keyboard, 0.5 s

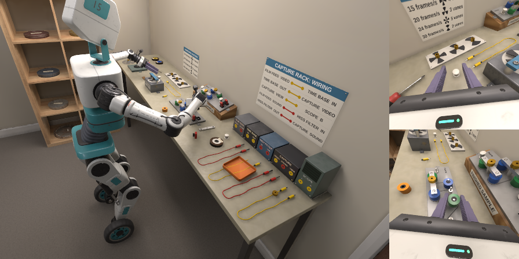R 39 764 1365, -12 63 77, 99 0 15, 36. L -281 748 1924, 85 53 5, 6 0 -100, 51. Base. Camera 818, 4 57 82, 100 -7 0

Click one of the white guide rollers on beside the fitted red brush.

R> f11 x10
